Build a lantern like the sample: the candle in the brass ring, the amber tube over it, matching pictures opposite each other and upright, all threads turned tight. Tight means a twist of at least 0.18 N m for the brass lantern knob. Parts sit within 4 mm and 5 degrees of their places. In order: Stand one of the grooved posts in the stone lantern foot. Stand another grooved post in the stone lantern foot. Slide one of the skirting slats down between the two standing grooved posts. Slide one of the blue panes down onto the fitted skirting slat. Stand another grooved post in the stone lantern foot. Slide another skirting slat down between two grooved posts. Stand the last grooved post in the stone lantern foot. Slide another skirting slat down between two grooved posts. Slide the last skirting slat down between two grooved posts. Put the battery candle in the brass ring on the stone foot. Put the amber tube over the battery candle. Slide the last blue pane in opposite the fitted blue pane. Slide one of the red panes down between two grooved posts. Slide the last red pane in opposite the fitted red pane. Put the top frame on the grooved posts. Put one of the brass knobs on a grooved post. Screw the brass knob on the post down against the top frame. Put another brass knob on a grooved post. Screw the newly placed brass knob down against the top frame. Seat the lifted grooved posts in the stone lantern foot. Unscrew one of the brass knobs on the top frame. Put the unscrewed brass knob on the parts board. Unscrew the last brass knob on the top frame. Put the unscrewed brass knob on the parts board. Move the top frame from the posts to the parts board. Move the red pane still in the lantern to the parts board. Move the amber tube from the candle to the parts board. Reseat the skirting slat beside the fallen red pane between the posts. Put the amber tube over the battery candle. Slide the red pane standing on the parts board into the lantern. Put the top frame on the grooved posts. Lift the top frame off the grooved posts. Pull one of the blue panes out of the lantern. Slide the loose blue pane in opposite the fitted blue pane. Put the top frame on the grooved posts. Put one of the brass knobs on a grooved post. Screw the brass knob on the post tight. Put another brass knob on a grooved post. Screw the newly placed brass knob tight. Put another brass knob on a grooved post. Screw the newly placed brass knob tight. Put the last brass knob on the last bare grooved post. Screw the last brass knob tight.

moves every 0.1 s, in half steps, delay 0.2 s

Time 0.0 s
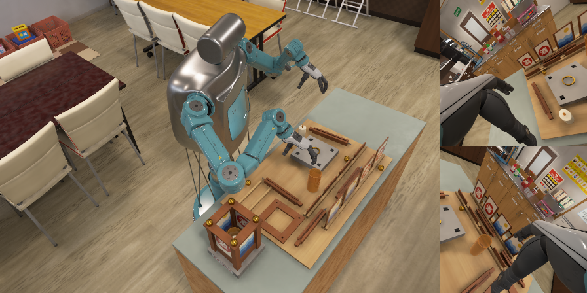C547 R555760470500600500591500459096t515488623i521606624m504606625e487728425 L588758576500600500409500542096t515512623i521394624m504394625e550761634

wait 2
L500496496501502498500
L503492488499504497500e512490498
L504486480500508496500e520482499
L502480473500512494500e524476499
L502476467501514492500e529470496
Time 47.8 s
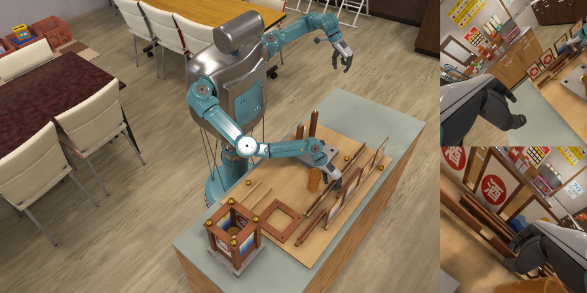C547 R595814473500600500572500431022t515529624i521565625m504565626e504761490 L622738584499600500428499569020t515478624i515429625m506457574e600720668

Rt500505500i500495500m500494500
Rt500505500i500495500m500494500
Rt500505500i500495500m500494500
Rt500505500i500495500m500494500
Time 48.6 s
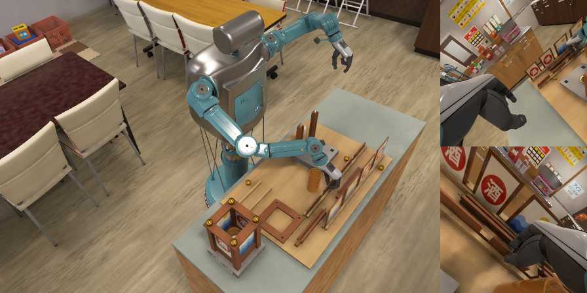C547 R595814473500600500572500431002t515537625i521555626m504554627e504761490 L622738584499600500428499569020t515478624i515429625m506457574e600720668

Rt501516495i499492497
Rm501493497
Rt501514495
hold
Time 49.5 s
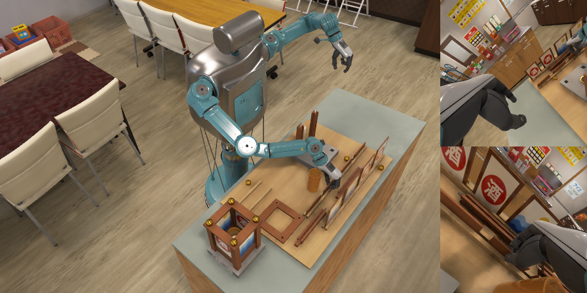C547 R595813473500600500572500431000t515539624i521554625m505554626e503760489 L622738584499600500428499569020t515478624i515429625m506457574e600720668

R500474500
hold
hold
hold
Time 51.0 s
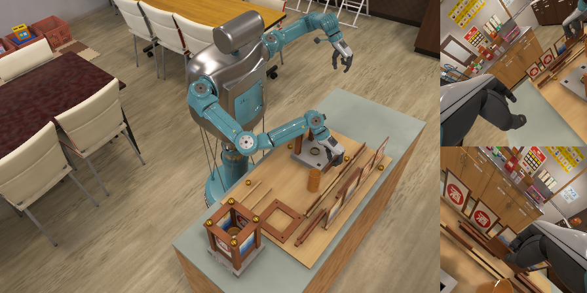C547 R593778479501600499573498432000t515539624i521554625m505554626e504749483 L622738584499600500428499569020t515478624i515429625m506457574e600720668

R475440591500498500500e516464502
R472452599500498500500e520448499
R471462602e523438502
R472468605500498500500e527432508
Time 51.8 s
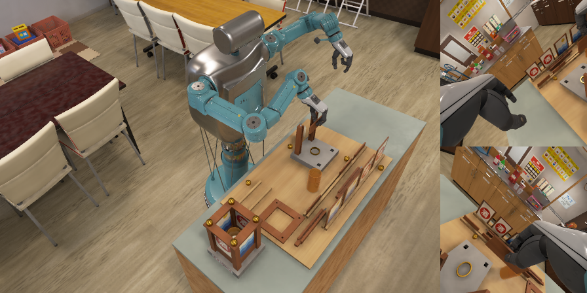C547 R582756519503600497575495434000t515539624i521554625m505554626e512729484 L622738584499600500428499569020t515478624i515429625m506457574e600720668

R484516556500498500500e516452526
R493534529e508478514
R498528510e501496503
R499510502
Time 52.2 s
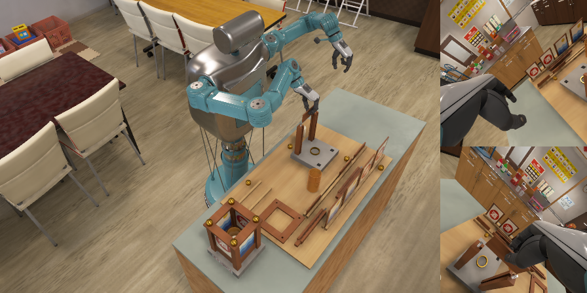C547 R577756534504600496575494434000t515539624i521554625m505554626e518715491 L622738584499600500428499569020t515478624i515429625m506457574e600720668

hold
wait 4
R501502498
R501504498e498488499
R501506498e500480504
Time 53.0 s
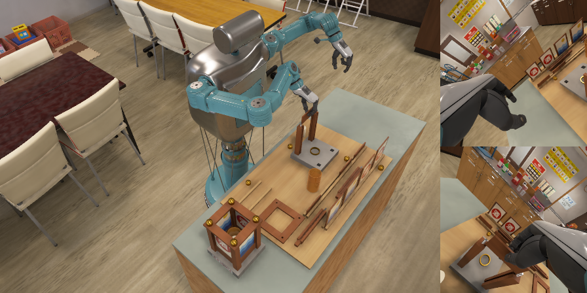C547 R577759535504600496575495434000t515539624i521554625m505554626e518714491 L622738584499600500428499569020t515478624i515429625m506457574e600720668

R500506500e499486502
R500510500e501496503
R500512500
hold
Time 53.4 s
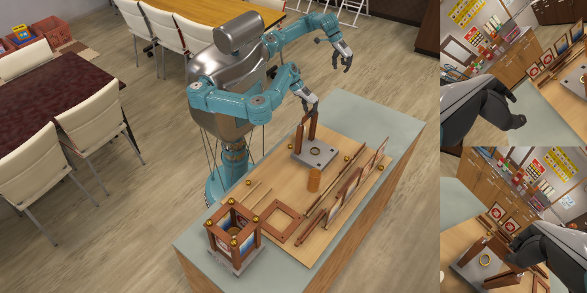C547 R577760535503600496575495434000t515539624i521554625m505554626e518712491 L622738584499600500428499569020t515478624i515429625m506457574e600720668

hold
Rt502513496
hold
hold
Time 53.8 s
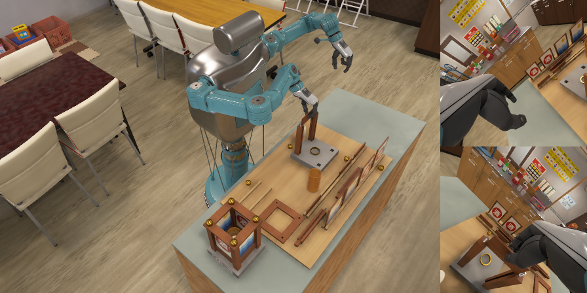C547 R577762535504600496575495434000t515539624i521554625m505554626e518712491 L622738584499600500428499569020t515478624i515429625m506457574e600720668

R500532500
R500564500
R500580500
R500584500e502570501
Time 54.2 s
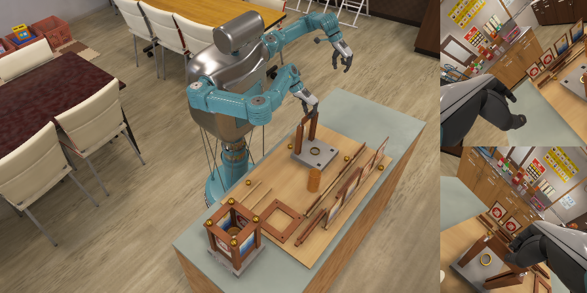C547 R577764535504600496575495434000t516539625i521554625m505553626e518713491 L622738584499600500428499569020t515478624i515429625m506457574e600720668

R500588500499500502500e499592504
R500588500e493598506
R500586500e486596508
R500584500e481590510
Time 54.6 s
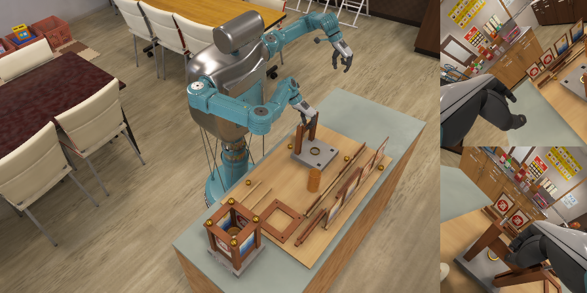C547 R577782535503600496575495434000t516539625i521554625m505553626e518728491 L622738584499600500428499569020t515478624i515429625m506457574e600720668

R500574500e480578512 L500500500
R500560500e482564512
R501546498e483552511
R501536498e483542511
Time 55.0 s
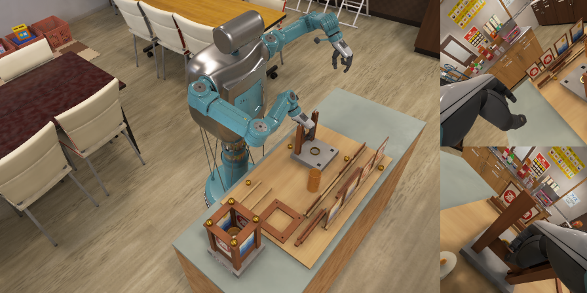C547 R577799535502600496575496434000t516539625i521554625m505553626e515747493 L622738584499600500428499569020t515478624i515429625m506457574e600720668

R500520500e489526506
hold
R500502500
hold
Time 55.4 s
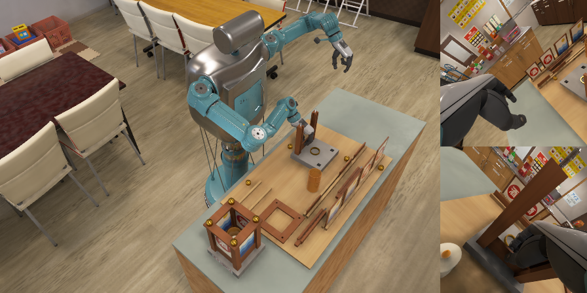C547 R577807535503600496575495434000t516539625i521554625m505554626e512756495 L622738584499600500428499569020t515478624i515429625m506457574e600720668

hold
Rt500510497i500494498m500495498
Rt500503499i500498499m500498499
Rt500499500i500501500m500501500
Rt500499500i500501500
Rt500498500i500502500m500502500
Rt500498500i500503500m500503500
Rt500495500i500506500m500507500
Rt500493499i500508500m500509499
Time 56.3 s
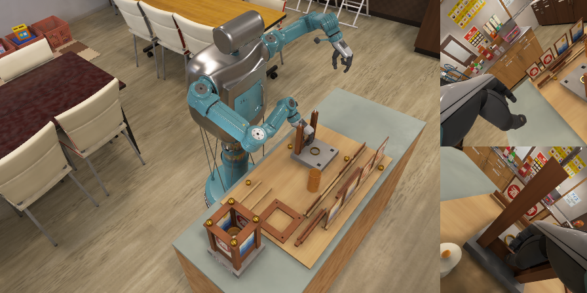C547 R577807535503600496575495434004t516537625i521556626m504555626e512756495 L622738584499600500428499569020t515478624i515429625m506457574e600720668

Ri500506500
hold
hold
hold
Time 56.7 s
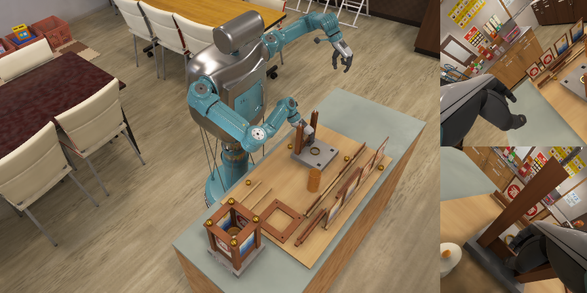C547 R577807535503600496575495434018t515531624i521563625m504563625e512756495 L622738584499600500428499569020t515478624i515429625m506457574e600720668

hold
hold
R500468500t500499500i500501500
R500432500
R500408500
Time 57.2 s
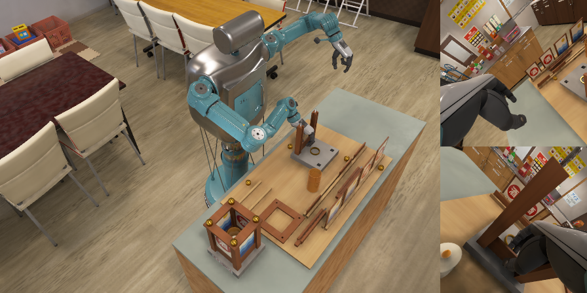C547 R577807535502600496575496434021t515529624i521564625m504565625e512756495 L622738584499600500428499569020t515478624i515429625m506457574e600720668

R500398500502502501500e521436489
R503392497e526404482
R504392489e521384478
R510404463e501400470
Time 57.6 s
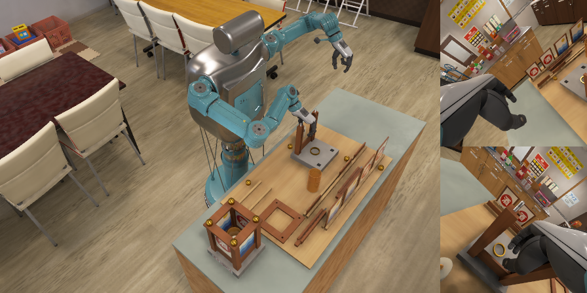C547 R578786535503600497575496434022t515528624i521565625m504565625e515747493 L622738584499600500428499569020t515478624i515429625m506457574e600720668

R519420436501502503500e483430466
R525444415e472458461
R530464402
R532478397
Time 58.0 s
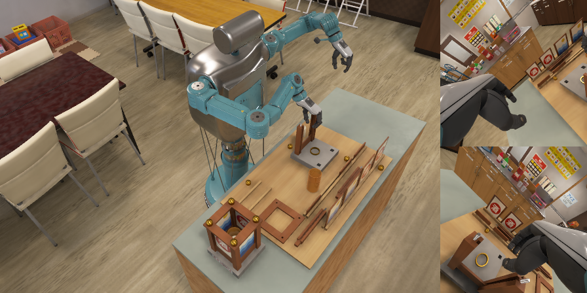C547 R580767525502600497574497433022t515528624i521565625m504565625e515727487 L622738584499600500428499569020t515478624i515429625m506457574e600720668

R533488395500502500500
R531496394
R529500393
R525500392e478496480
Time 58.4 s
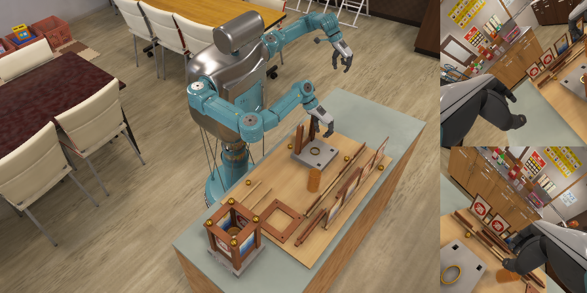C547 R587763503501600498574498432022t515528624i521565625m504565625e509724480 L622738584499600500428499569020t515478624i515429625m506457574e600720668

R523500391502502501500e484500487
R519500391e487506490
R513502391
R506500391
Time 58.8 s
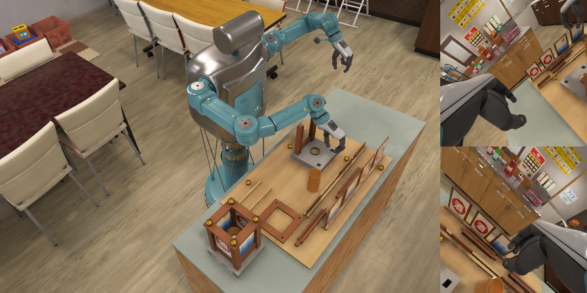C547 R593763480500600499573499432022t515528624i521565625m504565625e504724476 L622738584499600500428499569020t515478624i515429625m506457574e600720668

R498500390
R489500392500502500500
R480504393
R477512394
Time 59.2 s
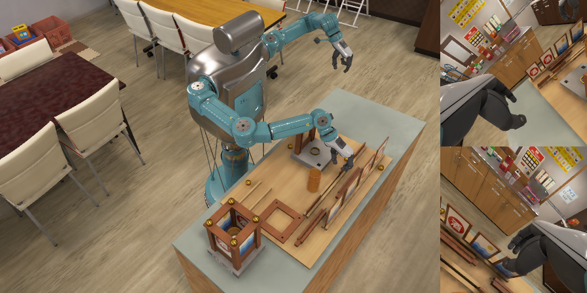C547 R593763456500600499573499432022t515528624i521565625m504565625e502724475 L622738584499600500428499569020t515478624i515429625m506457574e600720668

R476526402500502500500
R483554433
R492578467
R498582488e500534504
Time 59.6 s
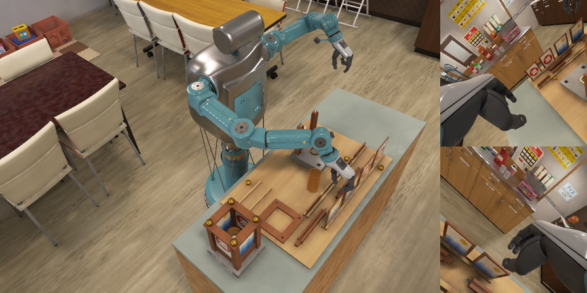C547 R588767435500600500572500431022t515528624i521565625m504565625e501725474 L622738584499600500428499569020t515478624i515429625m506457574e600720668

R499568497e500526504
R500538500
R501514503
hold
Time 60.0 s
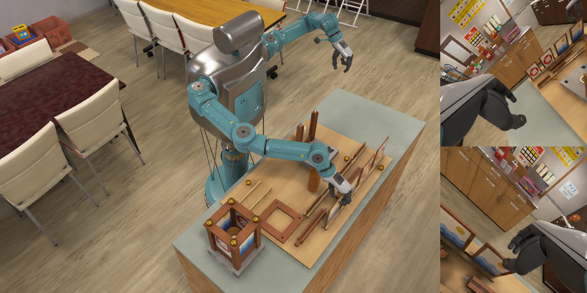C547 R588782433500600500572500431022t515528624i521565625m504565625e502732475 L622738584499600500428499569020t515478624i515429625m506457574e600720668

R500500500
hold
hold
hold
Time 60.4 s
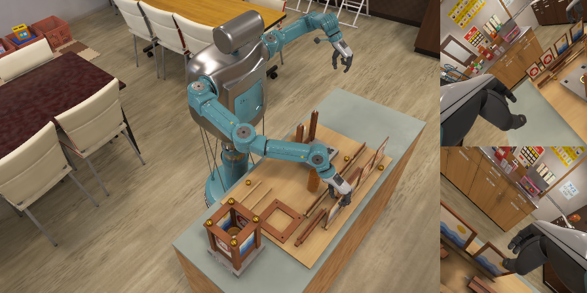C547 R588784433500600499572500431022t515528624i521565625m504565625e502733475 L622738584499600500428499569020t515478624i515429625m506457574e600720668

R500518500
R500534500
R500542500
R500536500
R498524499
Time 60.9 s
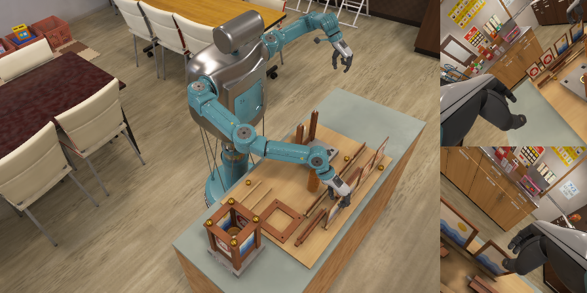C547 R588787433500600500572500431022t515528624i521565625m504565625e502734476 L622738584499600500428499569020t515478624i515429625m506457574e600720668

R500508500
hold
Rt500502501i500497500m500497500
Rt500504501i500495500m500495500
